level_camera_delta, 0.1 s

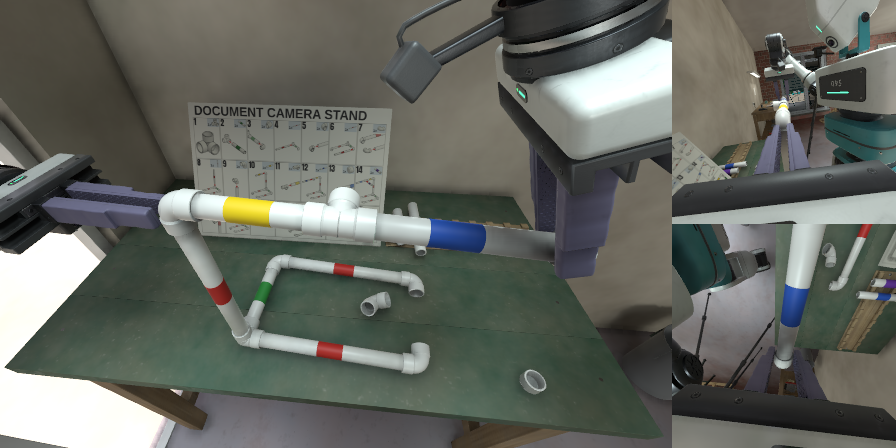R 204 179 159, 45 89 -7, 16 0 99, 34. L -207 195 224, 99 0 -16, -16 0 -99, 12. Base. Head -10 44. Camera 537, 0 69 72, 100 0 0

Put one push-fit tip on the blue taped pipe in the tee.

R492500501500500500466 L502500500 B500500500
